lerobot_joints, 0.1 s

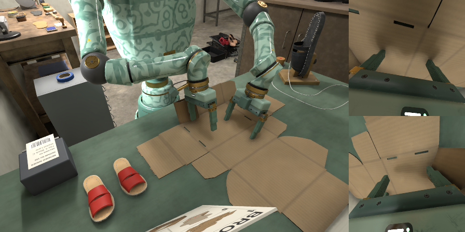R joints 54 22 -72 96 72 -107 10, 474 -79 46, 25 -1 -97, -97 0 -25, 100. L joints 69 13 -86 57 104 -70 -31, 544 31 17, 0 -34 -94, 100 0 0, 110. Torso joints 346. Base. Camera 872 -437 502, -66 41 -63, 55 83 -5
{"right_j1.pos": 53.8, "right_j2.pos": 21.8, "right_j3.pos": -71.6, "right_j4.pos": 95.9, "right_j5.pos": 71.9, "right_j6.pos": -107.1, "right_j7.pos": 10.2, "right_grip.pos": 91, "left_j1.pos": 69.0, "left_j2.pos": 12.5, "left_j3.pos": -86.2, "left_j4.pos": 56.6, "left_j5.pos": 103.7, "left_j6.pos": -70.4, "left_j7.pos": -30.5, "left_grip.pos": 100, "t1.pos": 346.2, "forward.pos": 0.0, "left.pos": 0.0, "turn_left.pos": 0.0}

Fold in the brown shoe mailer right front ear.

{"right_j1.pos": 52.8, "right_j2.pos": 21.3, "right_j3.pos": -72.6, "right_j4.pos": 97.4, "right_j5.pos": 71.2, "right_j6.pos": -107.9, "right_j7.pos": 12.7, "right_grip.pos": 91, "left_j1.pos": 68.1, "left_j2.pos": 11.7, "left_j3.pos": -86.3, "left_j4.pos": 54.9, "left_j5.pos": 103.3, "left_j6.pos": -69.7, "left_j7.pos": -31.9, "left_grip.pos": 100, "t1.pos": 345.6, "forward.pos": 0.0, "left.pos": 0.0, "turn_left.pos": 0.0}
